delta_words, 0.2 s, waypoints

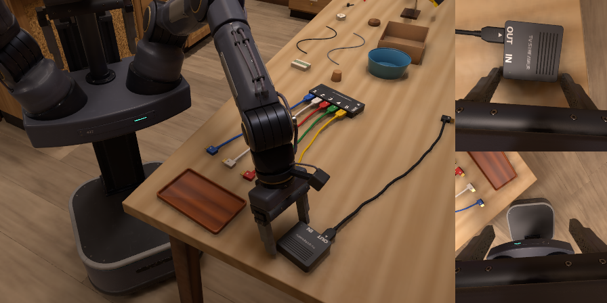R -222 295 594, 0 100 0, -90 0 -43, 110. L 110 596 452, 21 95 -22, -72 0 -70, 89. Camera 616, 0 66 76, 100 1 0

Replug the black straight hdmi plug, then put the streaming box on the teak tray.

R right 0 L right 1 down 3
